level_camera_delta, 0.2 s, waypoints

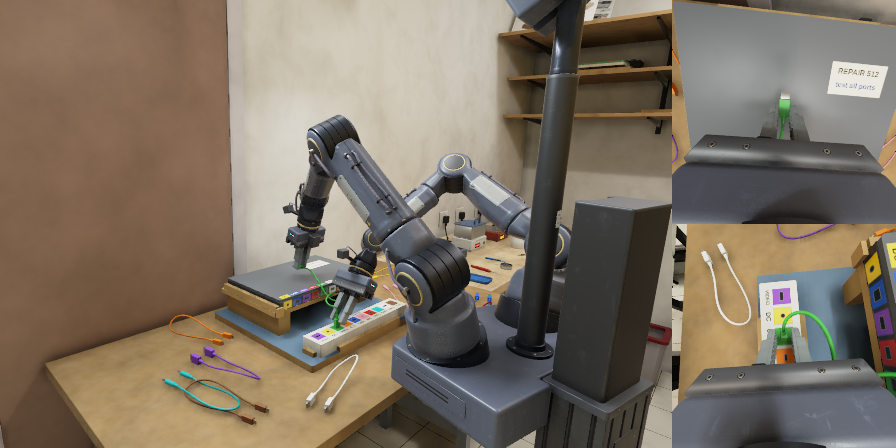R 18 464 1027, -41 80 -43, -73 0 69, 21. L -98 384 1222, -19 97 18, 68 0 73, 15. Base. Camera 543, 0 21 98, 100 -2 0

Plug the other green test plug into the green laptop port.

R520443519 L500500500500499500485 B501500500
